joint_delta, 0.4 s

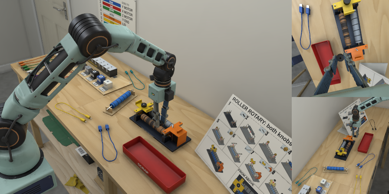R joints 26 41 27 89 -21 55 -84, 574 -73 147, 0 0 -100, 100 2 0, 26. Torso joints 435. Base. Camera -72 -739 888, 54 63 -56, 77 -64 2

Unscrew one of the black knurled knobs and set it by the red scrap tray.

R431507390542571421868474 B500500500
